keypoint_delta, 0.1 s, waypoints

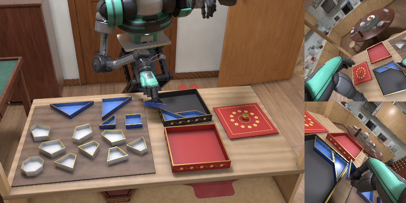R 6 874 1224, 6 98 -19, 32 -20 -93, 0, tips 14 39 125, 23 50 125, 6 54 125, -10 43 56, -22 42 51. L 203 491 1352, 0 100 0, -36 0 93, 96, tips 15 12 123, 21 -106 124, 4 -106 125, -13 -107 122, -28 -104 102. Base. Camera 965, 0 59 81, 100 0 0

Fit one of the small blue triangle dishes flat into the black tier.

R530500500504499502511499505t506522491i499494496m499492496r500500500l500500500 L500499499498500500498500500 B500499501
